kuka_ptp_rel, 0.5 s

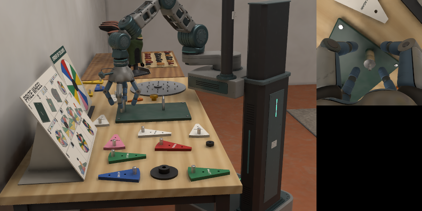R joints -45 -42 39 92 0 49 136, 201 551 61, 0 0 -100, 65 -76 0, 73, tips 0 -46 157, 46 0 157, 0 46 157, -46 0 158. Torso joints 587. Base. Camera -1088 1561 552, 69 -66 -30, -69 -72 -3

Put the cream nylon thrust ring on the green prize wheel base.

PTP_REL {A1 1.01, A2 0.61, A3 -7.14, A4 -0.09, A5 0.01, A6 7.22, A7 -1.66}
GRIP(73.5)
